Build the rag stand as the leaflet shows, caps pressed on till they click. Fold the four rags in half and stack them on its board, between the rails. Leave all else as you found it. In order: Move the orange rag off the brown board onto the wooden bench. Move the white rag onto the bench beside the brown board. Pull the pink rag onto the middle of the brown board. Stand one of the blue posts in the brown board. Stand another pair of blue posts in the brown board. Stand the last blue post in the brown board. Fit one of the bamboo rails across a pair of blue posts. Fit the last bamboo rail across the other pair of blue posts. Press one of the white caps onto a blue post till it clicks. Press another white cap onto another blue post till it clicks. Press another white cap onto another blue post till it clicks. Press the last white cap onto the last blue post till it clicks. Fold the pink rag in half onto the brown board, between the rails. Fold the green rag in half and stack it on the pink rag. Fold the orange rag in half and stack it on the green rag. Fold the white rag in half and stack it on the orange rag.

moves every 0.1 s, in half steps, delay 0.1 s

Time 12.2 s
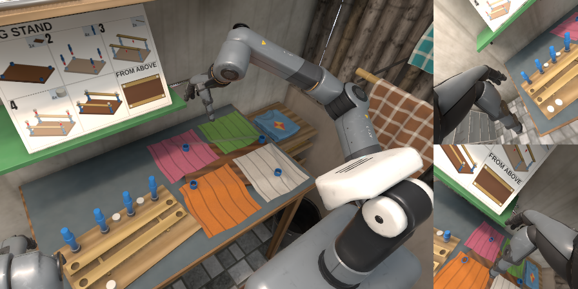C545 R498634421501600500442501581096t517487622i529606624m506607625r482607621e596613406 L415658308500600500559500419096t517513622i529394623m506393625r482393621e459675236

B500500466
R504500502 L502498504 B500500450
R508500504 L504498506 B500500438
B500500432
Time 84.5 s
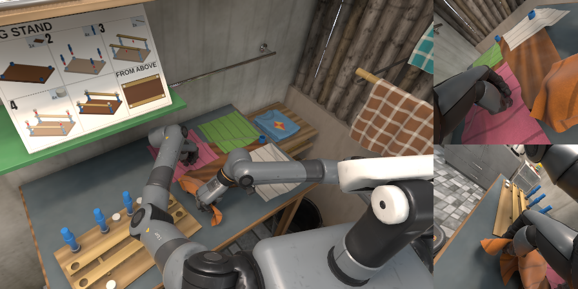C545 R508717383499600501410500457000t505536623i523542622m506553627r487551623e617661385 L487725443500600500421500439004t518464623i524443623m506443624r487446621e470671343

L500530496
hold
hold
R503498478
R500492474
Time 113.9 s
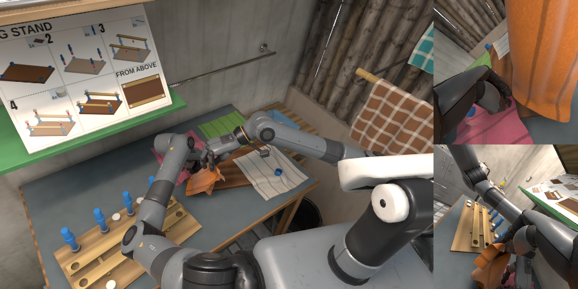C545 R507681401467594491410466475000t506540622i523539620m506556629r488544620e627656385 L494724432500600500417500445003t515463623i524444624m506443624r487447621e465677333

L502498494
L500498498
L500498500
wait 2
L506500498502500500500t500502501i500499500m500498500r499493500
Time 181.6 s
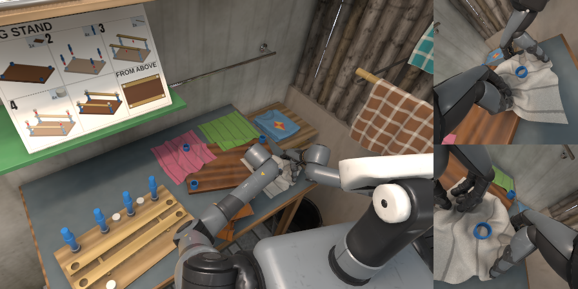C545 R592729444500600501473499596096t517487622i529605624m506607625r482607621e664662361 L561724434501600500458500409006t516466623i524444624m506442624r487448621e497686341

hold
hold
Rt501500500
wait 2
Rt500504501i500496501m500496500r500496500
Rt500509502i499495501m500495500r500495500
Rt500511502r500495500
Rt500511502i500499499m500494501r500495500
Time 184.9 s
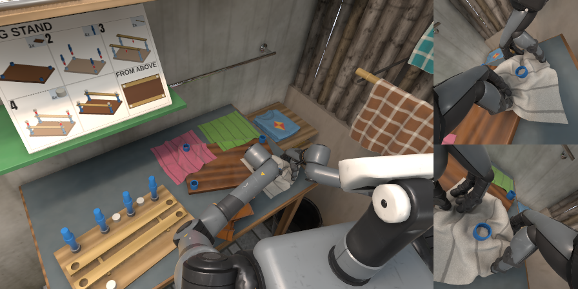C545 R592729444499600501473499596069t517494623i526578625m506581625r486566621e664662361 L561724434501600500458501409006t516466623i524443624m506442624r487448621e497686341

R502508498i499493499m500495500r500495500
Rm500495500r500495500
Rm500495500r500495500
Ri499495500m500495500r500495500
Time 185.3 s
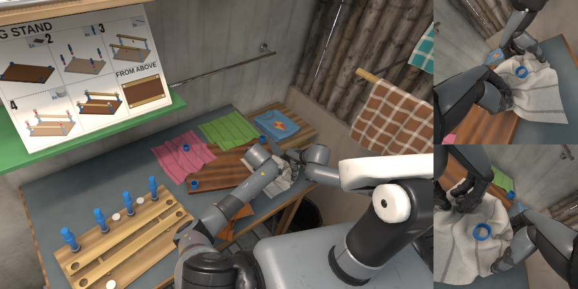C545 R592729444499600501473499596064t517494623i526575625m506575625r486560621e664662360 L561724434501600500458501409006t516466623i524443624m506442624r487448621e497686341

Ri500495500m500495500r500494500
R502506500i500495500m500495500r500494500
Ri499494500m500495500r501494500
Rm500495500r501494500
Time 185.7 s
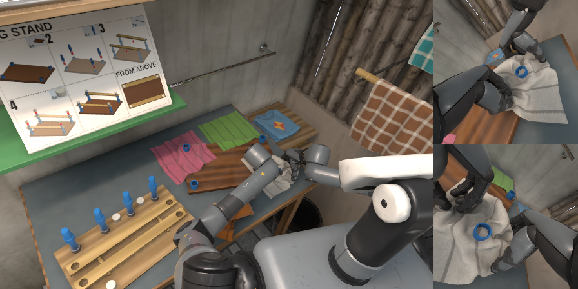C545 R592729444499600501473499596060t517494623i526571625m506570625r487553621e664662361 L561724434501600500458501409006t516466623i524443624m506442624r487448621e497686341

Ri499493500m500495500
R502508498i499491499m500495500
Ri499490499m500495500
Ri499489499m500495500
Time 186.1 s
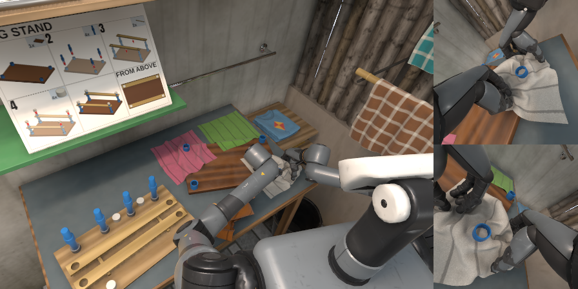C545 R592729444499600501473499596055t517495623i525569626m506564625r487547621e664662361 L561724434501600500458500409006t516466623i524443624m506442624r487448621e497686341

Ri499491499m500495500
Ri499489499m500495500
Ri499489498m500494499
Ri499488498m500494499
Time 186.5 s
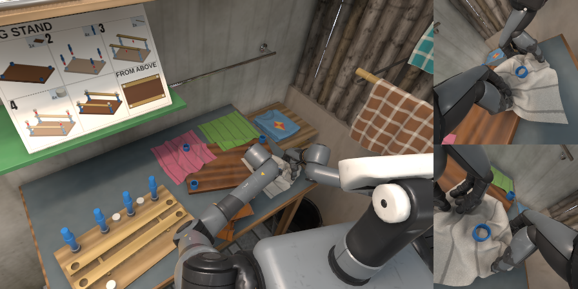C545 R592729444499600501473499596049t517495623i525563626m506557625r487547621e664662361 L561724434501600500458500409006t516466623i524443624m506442624r487448621e497686341

Ri499488498m500495500
Ri499490498m500496500
Rm500495500
Rt500508501i499492497m500499499
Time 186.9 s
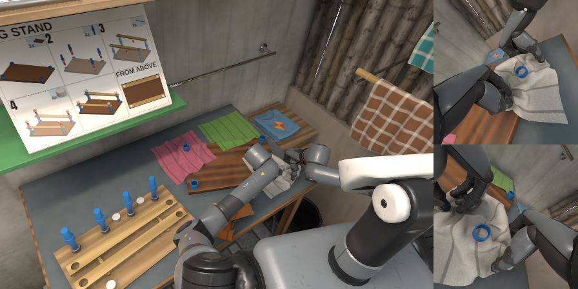C545 R592729444499600501473499596040t517496623i524554626m506551625r487547621e664662361 L561724434501600500458500409006t516466623i524443624m506442624r487448621e497686341

Rt501520502i499489496m500496498
Rt501531500i499486493m500494496
Rt501533499i499488494
hold
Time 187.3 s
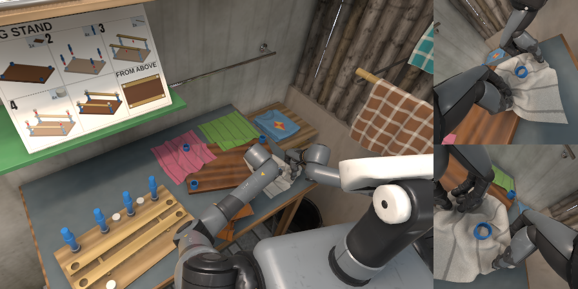C545 R592729443500600500473500596022t517504625i523540621m506546622r487547621e664662361 L561724434501600500458501409006t516465623i524443624m506442624r487448621e497686341

Rt503533491i500497498m500495499
hold
Rt503525492
hold
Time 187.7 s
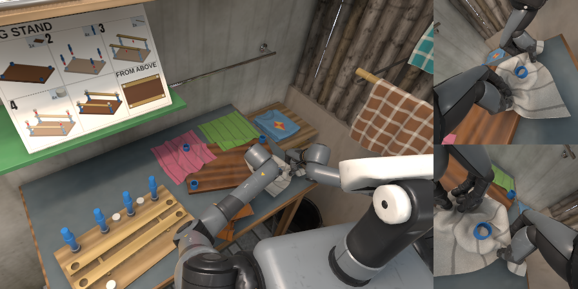C545 R592729443500600500473500596000t516523623i523538619m506541621r487547621e664662361 L561724434501600500458501409006t516465623i524443624m506442624r487448621e497686341

hold
hold
hold
hold
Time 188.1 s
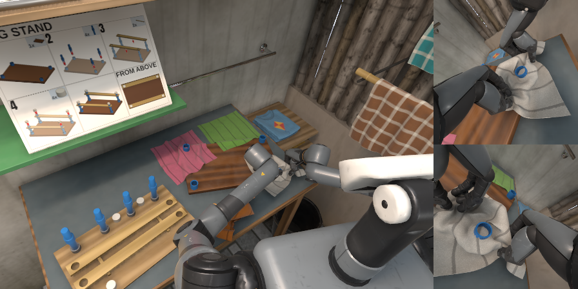C545 R592729444500600500473500596000t515523623i523538620m506541621r487547621e664662361 L561724434501600500458501409006t516465623i524443624m506442624r487448621e497686341

R502504502
hold
R500502504i499493497
hold
hold
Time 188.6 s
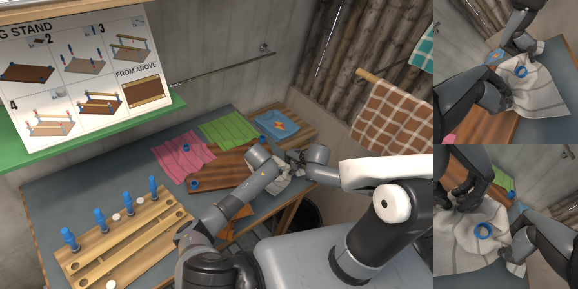C545 R592729444500600500473500596000t515524622i523539620m506541621r487547621e664662361 L561724434501600500458501409006t516465623i524444624m506442624r487448621e497686341

Rt504522494
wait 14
L498508500
L498514500
L498520500
R500502502 L498524500
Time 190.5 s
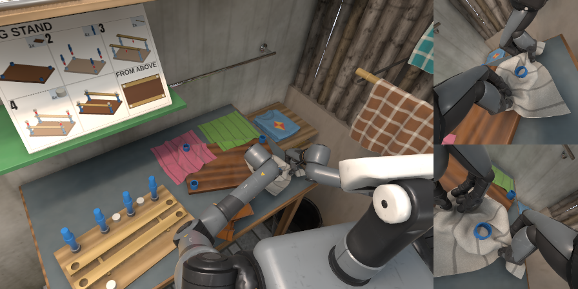C545 R592729444500600500473500596000t515524622i523539620m506542622r487547621e664662361 L561724434501600501458501409006t516465623i524444624m506442624r487448621e497686341

L498530500
L498532502
L498534500
L498536500
hold
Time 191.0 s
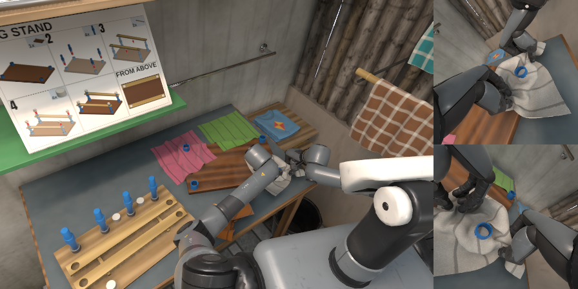C545 R592729443500600501473499596000t515525622i523539620m506542622r487547621e664662361 L562724434501600501458501409006t516466623i524444624m506442624r487448621e497686341

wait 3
R502498506500498500500
R502492504500494500500
R500484504498490500500
R498480504498488500500
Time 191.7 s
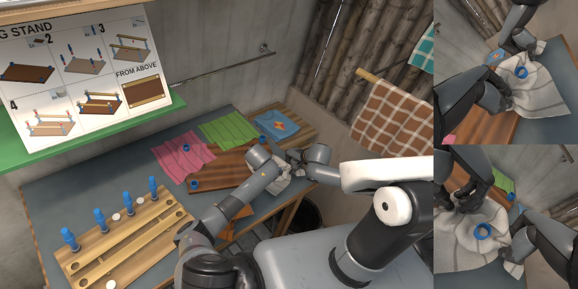C545 R592727443500600501470499595000t515525622i523539621m506542622r487547621e665661360 L562724434501600501458501409006t516466623i524444624m506442624r487448621e497686341

R498478502498486500500
R496478502498484500500
R494476502500482500500
R494478502498478500500
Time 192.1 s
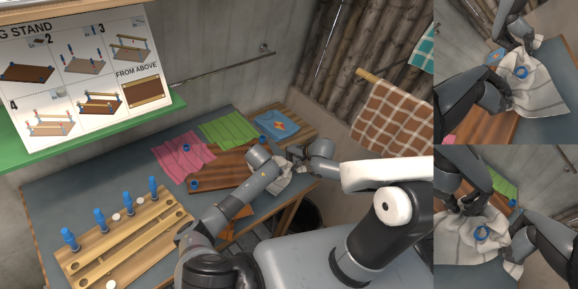C545 R591721442500600500460500591000t515525622i523539621m506542622r487547621e667657361 L562724434501600501458501409006t516466623i524444624m506442624r487448621e497686341

R492480500498476500500
R490480499498474500500
R492484498498476500500
R494486500500478502500
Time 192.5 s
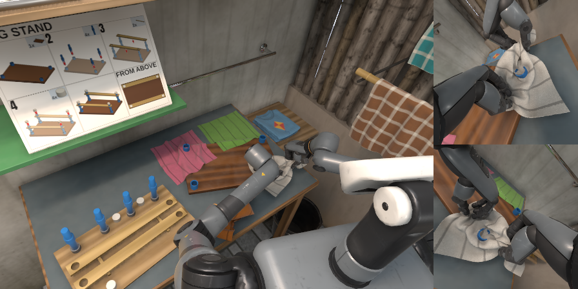C545 R589716441501600500444500583000t515525622i523540621m506542622r487547621e668651362 L562724434501600501458501409006t516466623i524444624m506442624r487448621e497686341

R494492502500484502500
R496494504498490500500
R498498504498494500500
hold
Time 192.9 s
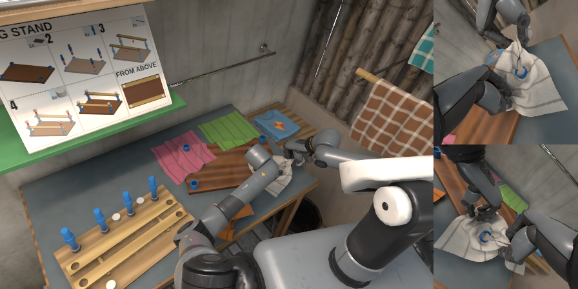C545 R588714440500600500435500576000t515526622i523540621m506542622r487547621e669648363 L562724434501600501458501409006t516466623i524444624m506442624r487448621e497686341

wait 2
R500500504
R500496504
R500494504
R500494504
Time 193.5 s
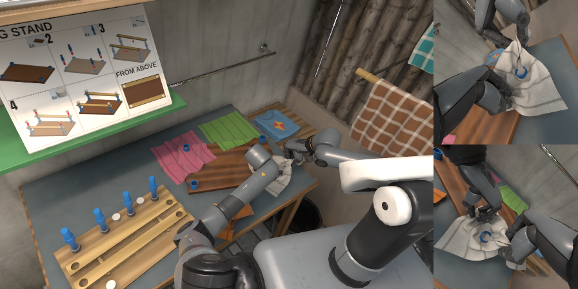C545 R588713440500600500435500576000t515526622i523541621m506542622r487547621e669648363 L562724434501600501458501409006t516466623i524444624m506442624r487448621e497686341

hold
R500500506
hold
hold
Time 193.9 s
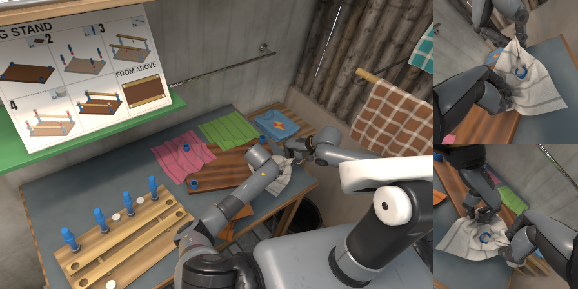C545 R587712440500600500435500576000t515526622i523541621m506542622r487547621e669647363 L562724434501600501458501409006t516466623i524444624m506442624r487448621e497686341

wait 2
R500498504
R500494504
R500492504
R500492504
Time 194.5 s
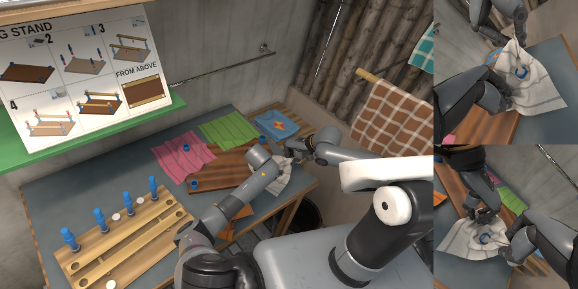C545 R587711440500600500435500576000t515526622i523542622m506542622r487547621e669647363 L562724434501600501458501409006t516466623i524444624m506442624r487448621e497686341

Ri499489494
hold
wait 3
R500496504
R498494502
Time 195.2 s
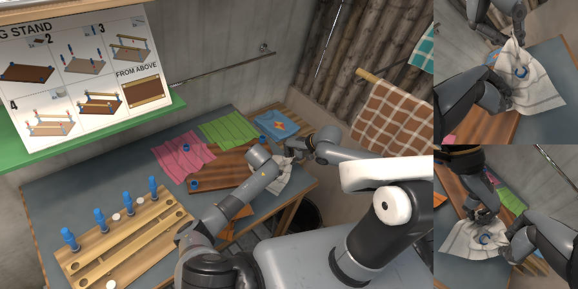C545 R587710440500600500435500576000t515527622i523542622m506543622r487547621e669646363 L562724434501600501458501409007t516466623i524444624m506442624r487448621e497686341

R498492502
R500492504
R500494504
hold
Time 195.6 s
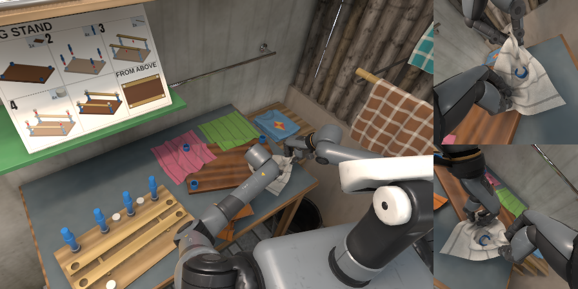C545 R586708439500600500435500576000t516527622i523543622m506543622r487547621e669646363 L562724434501600501458501409007t516466623i524444624m506442624r487448621e497686341

hold
hold
R502496504
R500492504
R498488504
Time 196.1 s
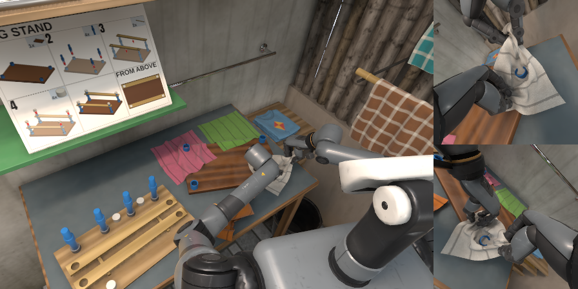C545 R586708439500600501435500576000t517527622i523543622m506543622r487547621e669646363 L562724434501600501458501409007t516466623i524444624m506442624r487448621e497686341

R500490502
R500494504
hold
hold
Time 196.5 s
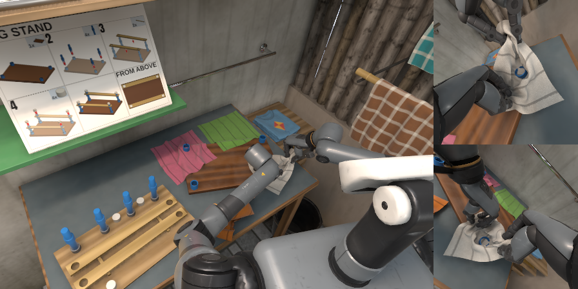C545 R586706439500600501435500576000t517528622i523544623m506543622r487547621e669645363 L562724434501600501458501409007t516466623i524444624m506442624r487448621e497686341

R502498504
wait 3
R500494504
R500490502
R500488502
R500488502
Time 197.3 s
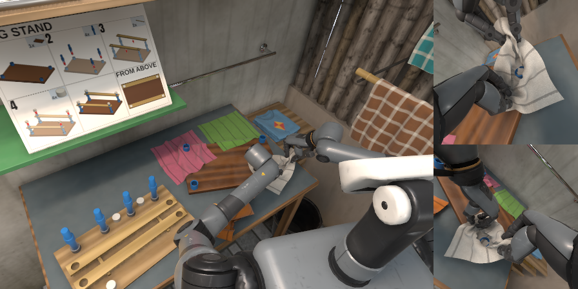C545 R586705439500600500435500576000t518528622i523544623m506543622r487547621e669645363 L562724434501600501458501409007t516466623i524444624m506442624r487448621e497686341

R500490504
hold
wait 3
R500492504
R500488504
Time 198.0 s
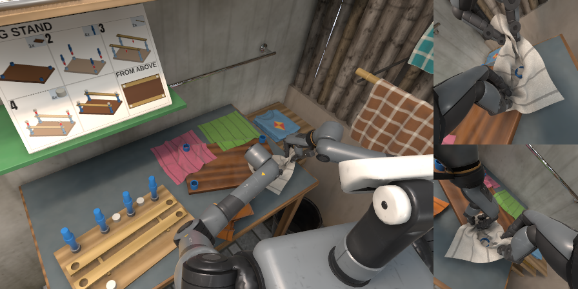C545 R585705438500600500435500576000t518528622i523544623m506543622r487547621e670644363 L562724434501600501458501409007t516466623i524444624m506442624r487448621e497686341

R500486506
R502486506
R502488506
hold
